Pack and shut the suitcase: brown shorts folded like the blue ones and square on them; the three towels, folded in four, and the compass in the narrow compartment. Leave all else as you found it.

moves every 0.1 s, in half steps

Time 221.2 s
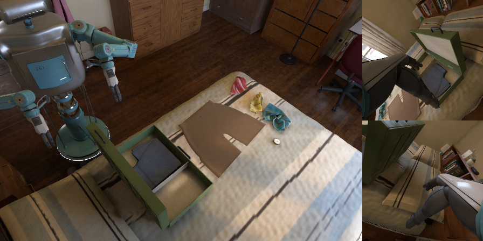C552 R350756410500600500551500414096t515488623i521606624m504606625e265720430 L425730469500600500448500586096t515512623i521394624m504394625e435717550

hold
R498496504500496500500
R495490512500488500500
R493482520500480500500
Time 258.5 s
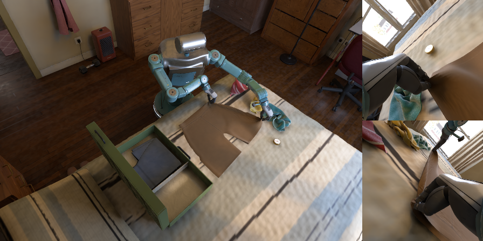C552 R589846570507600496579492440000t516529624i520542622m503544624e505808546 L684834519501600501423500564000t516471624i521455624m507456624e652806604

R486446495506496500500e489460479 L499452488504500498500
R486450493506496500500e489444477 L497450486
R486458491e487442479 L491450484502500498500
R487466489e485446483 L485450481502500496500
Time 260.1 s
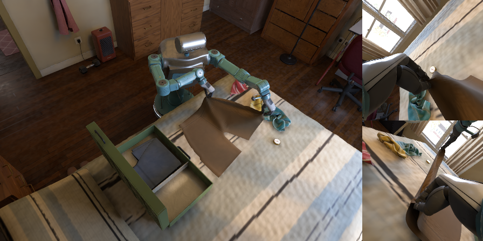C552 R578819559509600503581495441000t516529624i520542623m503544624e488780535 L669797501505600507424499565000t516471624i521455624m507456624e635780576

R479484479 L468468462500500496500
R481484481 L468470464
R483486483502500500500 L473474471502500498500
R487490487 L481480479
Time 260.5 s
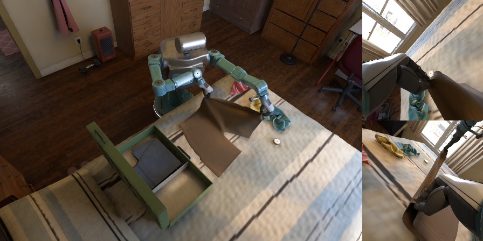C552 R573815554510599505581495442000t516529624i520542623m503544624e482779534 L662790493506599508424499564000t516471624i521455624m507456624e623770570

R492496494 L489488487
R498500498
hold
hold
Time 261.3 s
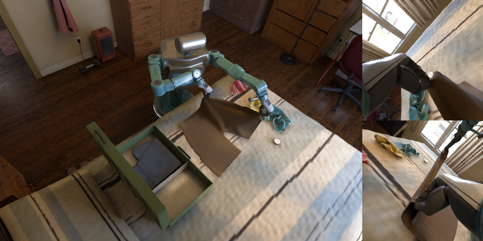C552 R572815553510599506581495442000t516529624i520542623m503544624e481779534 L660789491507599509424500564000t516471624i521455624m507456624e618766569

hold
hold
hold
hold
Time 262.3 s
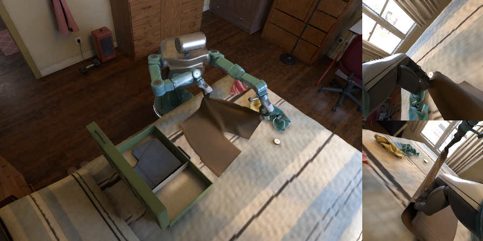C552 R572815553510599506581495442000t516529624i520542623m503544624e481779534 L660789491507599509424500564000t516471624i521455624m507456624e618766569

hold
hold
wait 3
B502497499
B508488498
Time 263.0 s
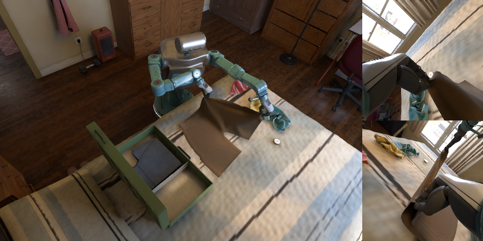C552 R572815553510599506581495441000t516529624i520542623m503544624e481779533 L660789491507599508424500565000t516471624i521455624m507456624e618766568

B516475496
B523463494
B527455493
B530452492
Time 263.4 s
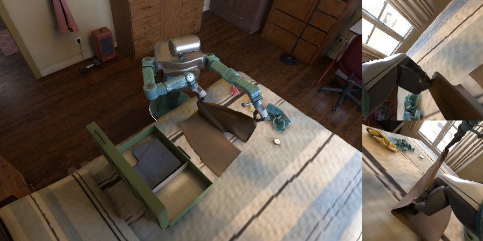C552 R558815540510599505580495440000t516529624i520542623m503544624e467779522 L645789477507599508425500566000t516471624i521455624m507456624e604766555

B529453492
B526458493
B521466495
B514477497
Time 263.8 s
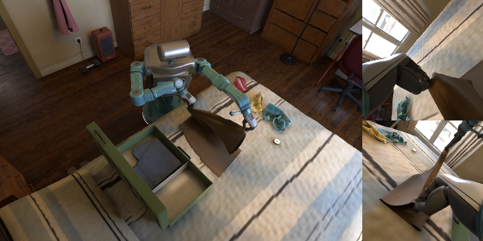C552 R541815525511599505579495439000t516529624i520542623m503544624e448779508 L626789460507599508426500567000t516471624i521455624m507456624e586766537

B506490498
hold
hold
hold
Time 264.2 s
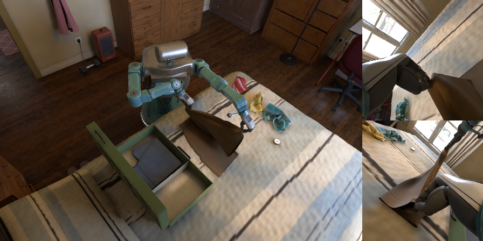C552 R537815522511599505579495438000t516529624i520542623m503544624e445779506 L623789456507599508426500568000t516471624i521455624m507456624e584766535

hold
hold
hold
R500500500
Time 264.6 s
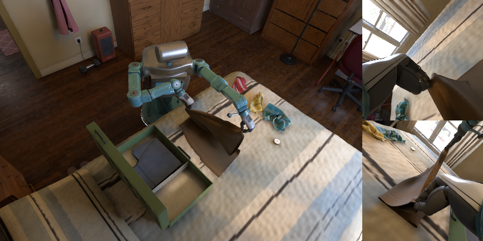C552 R537815522511599505578495438000t516529624i520542623m503544624e445779506 L622789456507599508426500568000t516471624i521455624m507456624e584766535

L500500500
hold
hold
hold
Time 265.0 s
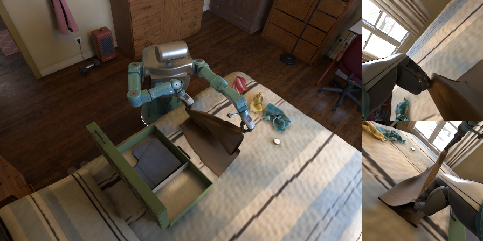C552 R537815522511599505578495438000t516529624i520542623m503544624e445779506 L622789456507599508426500568000t516471624i521455624m507456624e584766535

R502502502 L502500502
R504502504 L504500504 B501499500
R506502506500500500500 L510500508 B502497499
R510502508 L511502511 B503496499
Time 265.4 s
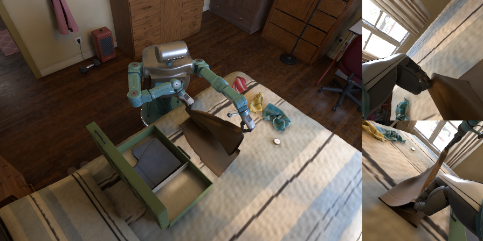C552 R537815522511599505578495438000t516529624i520542623m503544624e445779506 L623789456507599508426500568000t516471624i521455624m507456624e585767535

R511502511 L513500513 B504494498
R515500515 L519500517500498500500 B505493498
R517500517500498500500 L521500519 B505492498
R521502519 L525502523 B506491498
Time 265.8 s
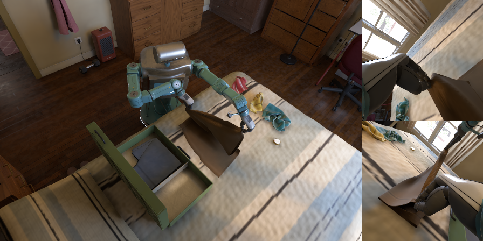C552 R537815522511599505578495438000t516529624i520542623m503544624e446779504 L622789456507599508426500567000t516471624i521455624m507456624e588771534

R523502521 L527500525 B507490497
R525502521 L529502525 B507489497
R527500525500498500500 L533500530500498500500 B508487496
R527500525 L531500530 B509486496
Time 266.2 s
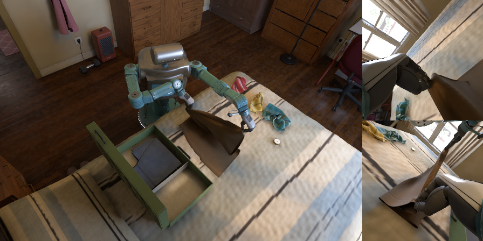C552 R537815523511599505579495439000t516529624i520542623m503544624e448778502 L623789457507599508426500568000t516471624i521455624m507456624e590775533

R529502525 L532500532 B510486496
R531502528 L534500534500498502500 B510487496
R531500528500498500500 L536500534 B510487496
R531500528 L534500532500498500500 B511486495
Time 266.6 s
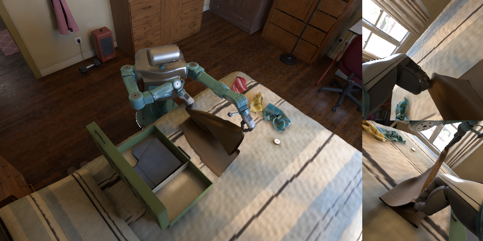C552 R538815523511599505579495439000t516529624i520542623m503544624e449778500 L623789458507599508426500567000t516471624i521455624m507456624e590777532

R492500494500502500500 L490500492500500500500 B498503501
R479502483500502500500
R492500496
hold
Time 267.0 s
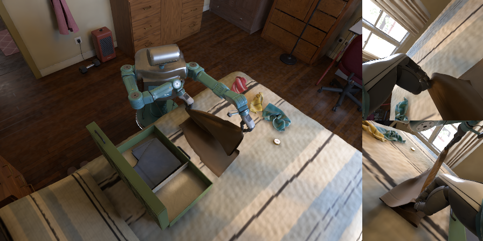C552 R537814523511599505578495438000t516529624i520542623m503544624e448778500 L622789457506600507426500568000t516471624i521455624m507456624e589777531

hold
hold
hold
L500500500
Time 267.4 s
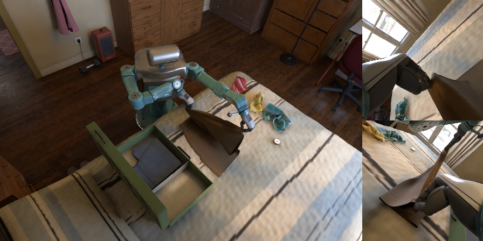C552 R537815523511599505579495438000t516529624i520542623m503544624e448778500 L623789457507599508426500567000t516471624i521455624m507456624e589777532

hold
hold
R500500500 L500500500
hold
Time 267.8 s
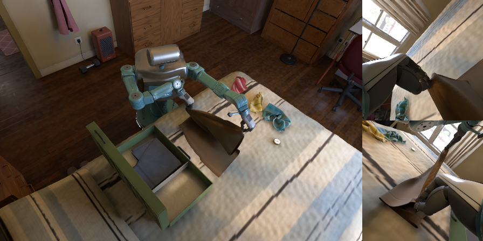C552 R538815523511599505579495438000t516529624i520542623m503544624e449778500 L623789458507599508426500567000t516471624i521455624m507456624e590777532

hold
hold
hold
hold
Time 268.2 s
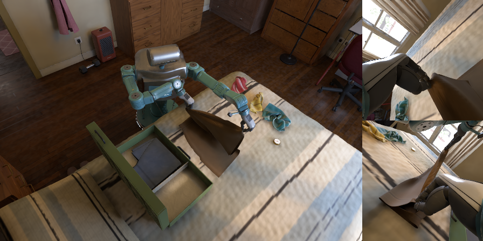C552 R538815523511599505579495438000t516529624i520542623m503544624e449778500 L623789458507599508426500567000t516471624i521455624m507456624e590777532

hold
hold
hold
hold
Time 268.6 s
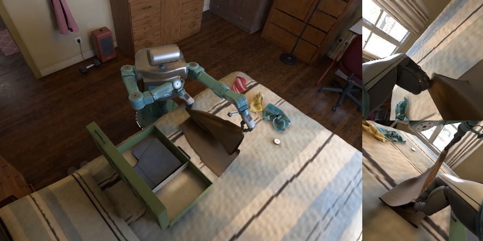C552 R538815523511599505579495438000t516529624i520542623m503544624e449778500 L623789458507599508426500567000t516471624i521455624m507456624e590777532

hold
R494500496 L494498496 B499502500
R488500491 L489498487500502498500 B497504501
R490500494 L489498489 B500499500
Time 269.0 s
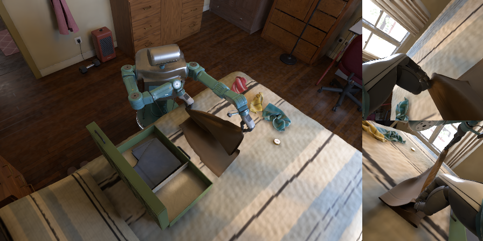C552 R537815523511599505579495438000t516529624i520542623m503544624e448779501 L623789457507599508426500568000t516471624i521455624m507456624e590777532

L496500496
hold
hold
R502500502
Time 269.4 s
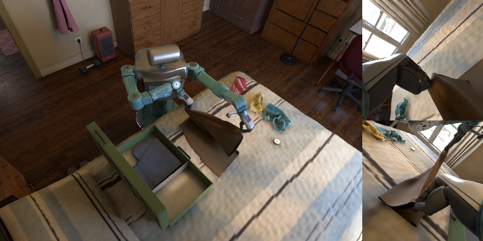C552 R536814522511599505579495438000t516529624i520542623m503544624e447779500 L621789456507599508426500568000t516471624i521455624m507456624e588777531

hold
hold
hold
hold
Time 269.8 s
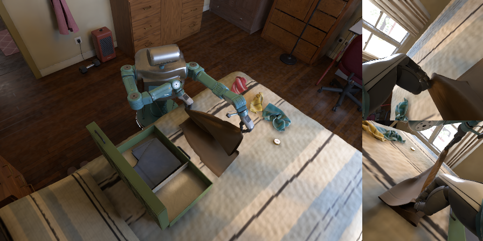C552 R536815522511599505579495438000t516529624i520542623m503544624e447779500 L621789456507599508427500568000t516471624i521455624m507456624e588777531

hold
hold
hold
hold
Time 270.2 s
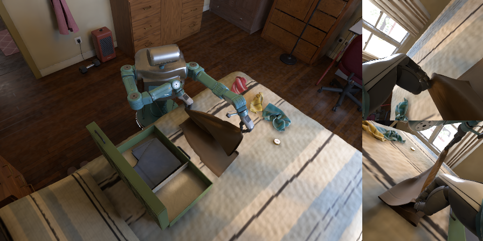C552 R536815522511599505579495438000t516529624i520542623m503544624e447779500 L621789456507599508427500568000t516471624i521455624m507456624e588777531

hold
hold
hold
hold
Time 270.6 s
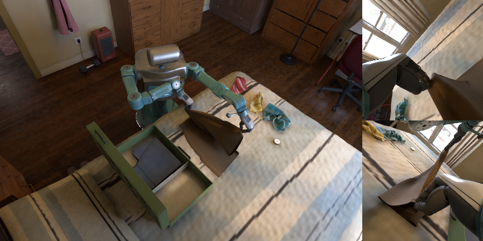C552 R536815522511599505579495438000t516529624i520542623m503544624e447779500 L621789456507599508427500568000t516471624i521455624m507456624e588777531

hold
hold
hold
hold
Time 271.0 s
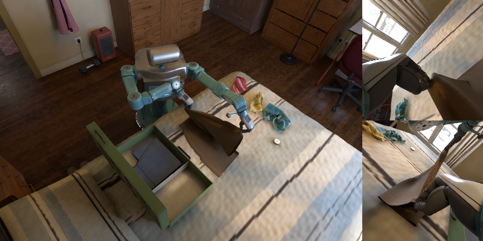C552 R536815522511599505579495438000t516529624i520542623m503544624e447779500 L621789456507599508427500568000t516471624i521455624m507456624e588777531

hold
hold
hold
hold
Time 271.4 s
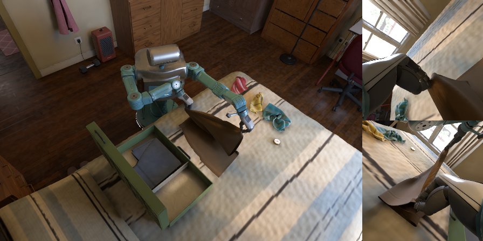C552 R536815522511599505579495438000t516529624i520542623m503544624e447779500 L621789456507599508427500568000t516471624i521455624m507456624e588777531

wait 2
R496506498e492496498 L492504492
R494514492502498498500e484498495 L483510483496502498500
R493520488502496498500e480506493 L473514473494502494500
R491524486502496498500e478516493 L470520466494504494500
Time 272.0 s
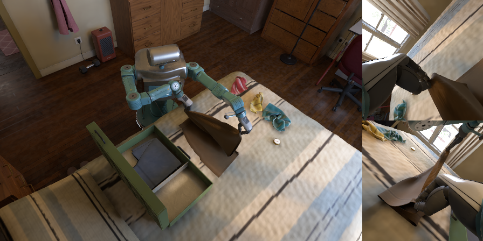C552 R535816521511599506579495439000t516529624i520542623m503544624e444779499 L619790454509599506427502568000t516471624i521455624m507456624e587779530

R491526484504496498500e478520493 L466520462494504494500
R491526484504496498500 L464520462492504494500
R491528484504496498500 L464522462492502494500
R491526484502496498500 L466520462492502492500
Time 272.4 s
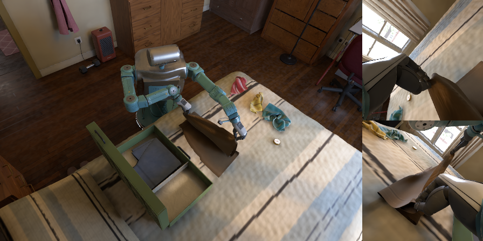C552 R533823517512599509581495442000t516529624i520542623m503543623e440783498 L611796445514599501429510570000t516471624i521455624m507456624e583782527

R491526484502496498500 L466520464492504492500
R489526483502496498500 L466524464492504494500
R491524486504498498500 L468526464492504494500
R491522488504498496500 L470530468492506494500
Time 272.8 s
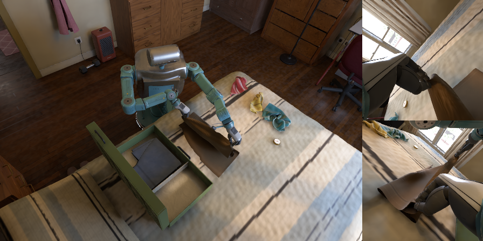C552 R531827514513598511583495444000t516529624i520542623m503543623e435788497 L604800438519598496431516571000t516471624i521455624m507456624e578785524

R493520488 L473536471492506496500
R493520488502498498500 L475538471492506496500
R495518488504500498500 L475540473494506496500
R493518488504500498500 L473540473492506496500
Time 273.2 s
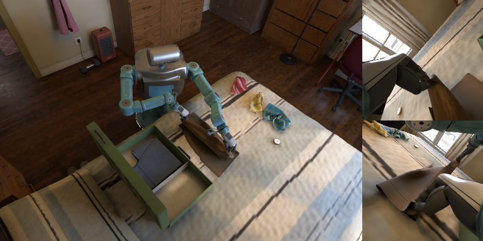C552 R530832511515598513583495445000t516529624i520542623m503543623e432792497 L599807431522597490435523573000t516471624i521455624m507456624e576790523

R493518488504500498500 L475540473492506496500
R495520488502498498500 L475540473492506496500
R493520488502498498500 L475540473492506494500
R493518488504500498500 L475540473492506494500
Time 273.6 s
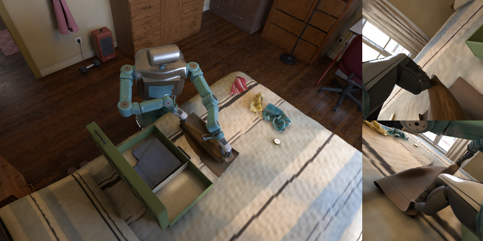C552 R528836508516597516584495445000t516529624i520542623m503543623e428795497 L593817424525595483440529574000t516471624i521455624m507456624e572795522

R495518490504500498500 L477542475492506496500
R496518492 L481546477492506498500
R496516494502500498500 L485550481492506498500
R496516494 L485550483492506498500
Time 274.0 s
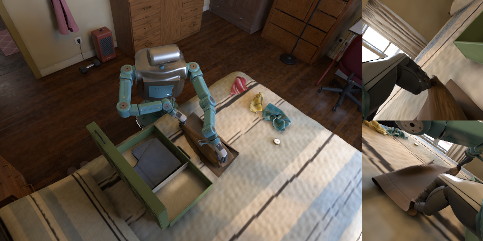C552 R528840507518597518584495445000t516529624i520542623m504543623e426798497 L589826419527594477444535575000t516470624i521455624m507456624e568800521

R498516494502500498500e492504502 L485550483492506498500
R498514494 L485550483494506498500
R496514494502500498500 L485550483494506498500
R496516494 L487550485492504498500
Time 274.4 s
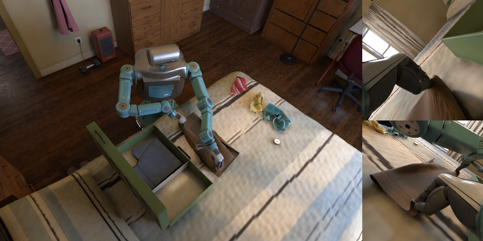C552 R527843506518596519584495445000t516529624i520542623m504543623e425799498 L586836416527592472447538576000t516470624i521455624m507456624e564804521

R498514496 L489542487494504498500
R500510498 L493530490496504498500
R500504498 L494514494
L500506498498500500500
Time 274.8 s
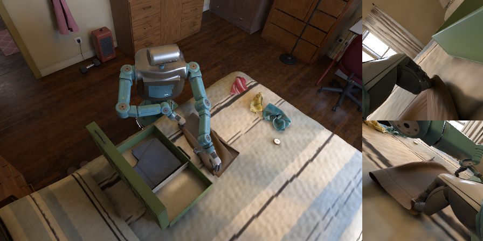C552 R527845505519596520584495445000t516529624i520542623m504543623e424800498 L584844413528591468450542576000t516470624i521455624m507456624e561805521

hold
hold
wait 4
R498502500504500498500 L504498502502498498500
R498504498506498496500 L506498506504496494500
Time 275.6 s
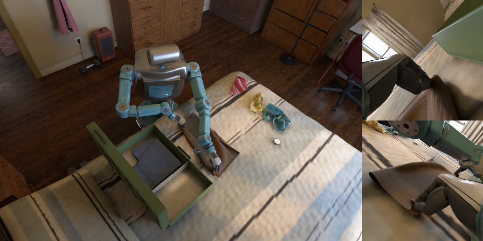C552 R527845505519596521584495445000t516529624i520542623m504543623e424801498 L584844414528591469449542575000t516470624i521455624m507456624e561805521

R498506498506498496500 L510496508504496492500
R500504498506500494500 L513496511506496492500
R500504498508500494500 L515496513508494490500
R498506498508500494500 L513496513508494490500
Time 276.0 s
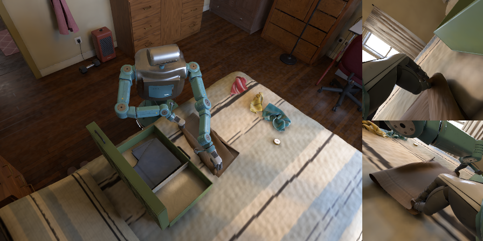C552 R527846504522594525584495446000t516529624i520542623m504543623e422803498 L586843416533590473449541576000t516470624i521455624m507456624e561805521

R498506498506500496500 L511498511506494492500
R498504498504498496500 L510498506504496494500
L506500504
L502500502502500498500
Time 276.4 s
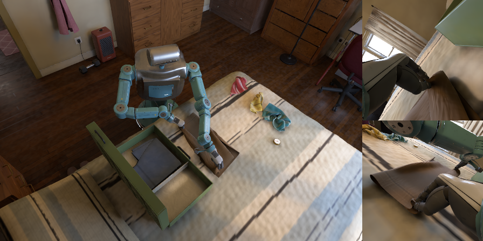C552 R526847504525592529584494446000t516529624i520542623m504543623e421804499 L589842418539589478449541576000t516470624i521455624m507456624e561805520

hold
hold
Rt502525492 Lt502472490i497515492m498506496
Rt501516496i500499499m500504501 Lt501482495i499504498m498497500
Rt500497500i501522504m499524504 Lt500502500i501480503m498479503
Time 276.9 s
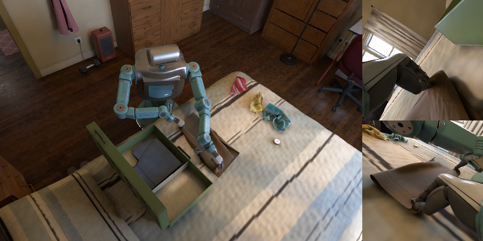C552 R526847504525592529584494446000t516529624i520543623m504543623e421804499 L589842418539589479449540576000t516470624i521455624m507456624e561804520

Rt499482501i501536503m499537504 Lt499518500i500467502m498466502
Rt499476501i500537501m500533501 Lt499524501i500466501m498467501
Rt500483500i500522499m502518499 Lt499518500i499479499m499481499
Rm502509499 Lt500507500i499491499m499491499
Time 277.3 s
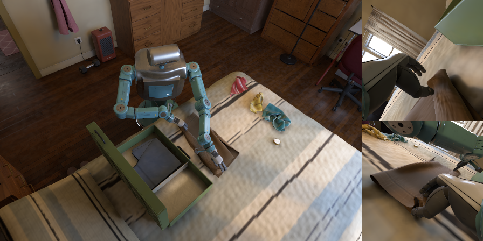C552 R526847504525592529584494446054t515512625i521581626m503580626e421804499 L589842418539589479449541576054t515488625i522420626m504420626e561804520

Rt500499500
Rm500502500
hold
hold
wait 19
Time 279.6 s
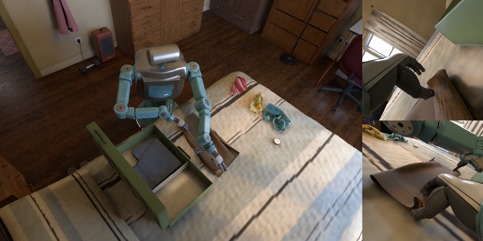C552 R526847504525592529584494446057t515511625i521583625m504583626e421804499 L589843418539589479449541576058t515490625i521417625m504417625e561804520

R494480504496502504500 L502480504500500502500
R488458507492502506500 L502456510500498506500e538494510
R482434509488502509500 L503432518498498510500
R475424511485502511500e499434488 L501422526499498512500
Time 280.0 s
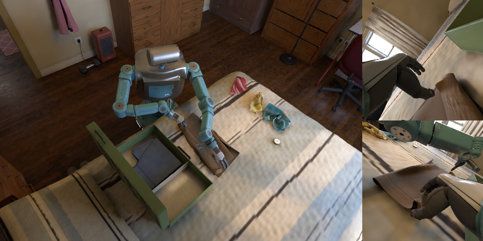C552 R523837505521595522584495445057t515511625i521583625m504583626e420799497 L589832421535591478446539575058t515490625i521417625m504417625e567804522

R480434509485500511500 L508432550501498514500
R488452505490500509500 L512450573505498512500
R494464504494500510500 L518464583507498512500
R494464502494500508500 L518464585507496512500
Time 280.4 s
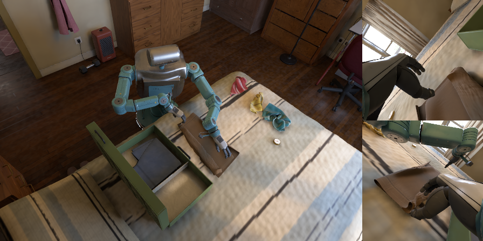C552 R520828506515598516584496445057t515511625i521583625m504583626e421788496 L591823433528594481443533575058t515490625i521417625m504417625e582806530

R492464504492500508500 L518464585507496512500
R494464504492500508500 L518464585507496512500e552496543
R494464504492500508500 L518464585507496514500e550490543
R492464504492500510500 L518464585507496514500
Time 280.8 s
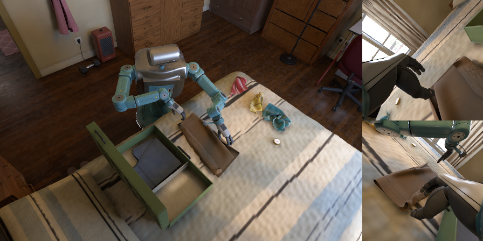C552 R518819507509599509584497445057t515511625i521583625m504583626e423781496 L595814454519597485438523575058t515490625i521417625m504417625e593806539

R492464504492500510500 L516466585509496512500
R494464502494500508500 L518466585509496512500
R494464504494500508500 L518464585507496512500
R492464504492500508500 L516464581507496512500
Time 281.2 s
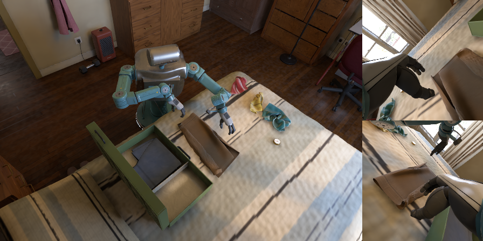C552 R517812507503600504584499445057t515511625i521583625m504583626e425774497 L597807470512599490435516574058t515490625i521417625m504417625e601805548

R494470502494500506500 L515470569507498512500e532476538
R496478502496500504500 L512478551505498510500e530470536
R498488500 L507488528e519480523
R498496500498500502500
